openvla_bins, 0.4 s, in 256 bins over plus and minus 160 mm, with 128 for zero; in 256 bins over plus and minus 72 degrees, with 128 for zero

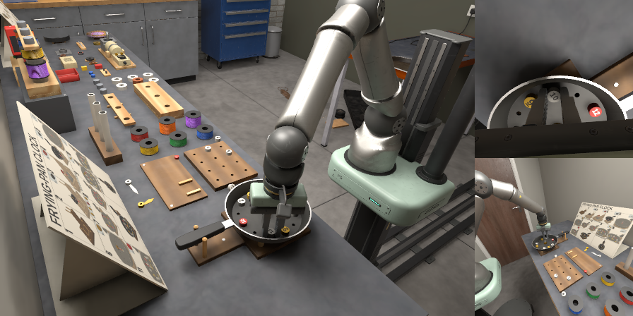R 76 162 736, -7 81 58, -100 -3 -8, 18. Camera 600, 6 -82 -57

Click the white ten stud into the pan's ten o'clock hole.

127 135 133 128 128 128 0
